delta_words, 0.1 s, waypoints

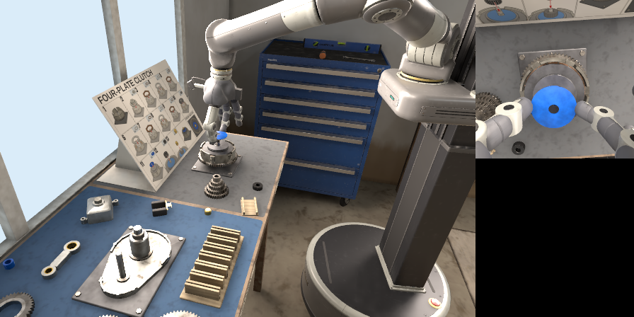R -44 453 930, -4 100 3, 37 -2 93, 52, tips 0 -40 176, 30 101 173, 0 35 178, -30 101 174. Camera 570, 2 51 86, 100 -4 0

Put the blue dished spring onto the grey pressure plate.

R left 1 down 6 away 3 ccw 1 close 14t500505499i500500500m500492498r500500500
